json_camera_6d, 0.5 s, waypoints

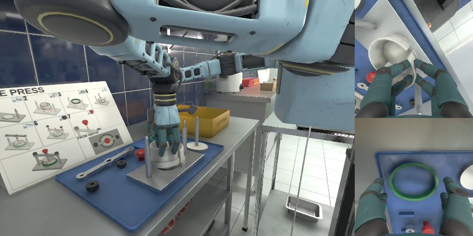R -63 59 807, 2 97 26, 82 13 -56, 112, tips 18 -66 131, 19 66 131, -19 66 131, -19 -66 131. L -29 92 530, 2 97 26, 30 24 -92, 0, tips 19 6 130, 19 -10 131, -19 -9 130, -19 7 130. Base. Camera 310, -2 -97 -25
{"right": {"position": [-0.063, 0.059, 0.807], "rotation": [0.574, -0.224, 0.788, 0.819, 0.131, -0.559], "gripper": 0.112, "thumb": [0.018, -0.066, 0.131], "index": [0.019, 0.066, 0.131], "middle": [-0.019, 0.066, 0.131], "ring": [-0.019, -0.066, 0.131]}, "left": {"position": [-0.029, 0.092, 0.530], "rotation": [0.952, -0.098, 0.288, 0.304, 0.239, -0.922], "gripper": 0.000, "thumb": [0.019, 0.006, 0.130], "index": [0.019, -0.010, 0.131], "middle": [-0.019, -0.009, 0.130], "ring": [-0.019, 0.007, 0.130]}, "base": [0.000, 0.000, 0.000]}

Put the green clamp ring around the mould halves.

{"right": {"position": [-0.063, 0.073, 0.810], "rotation": [0.573, -0.224, 0.788, 0.819, 0.131, -0.559], "gripper": 0.112, "thumb": [0.018, -0.066, 0.131], "index": [0.019, 0.066, 0.131], "middle": [-0.019, 0.066, 0.131], "ring": [-0.019, -0.066, 0.131]}, "left": {"position": [-0.026, 0.103, 0.536], "rotation": [0.960, -0.097, 0.261, 0.278, 0.266, -0.923], "gripper": 0.000, "thumb": [0.018, -0.021, 0.112], "index": [0.019, 0.032, 0.094], "middle": [-0.019, 0.032, 0.095], "ring": [-0.019, -0.032, 0.095]}, "base": [0.000, 0.000, 0.000]}
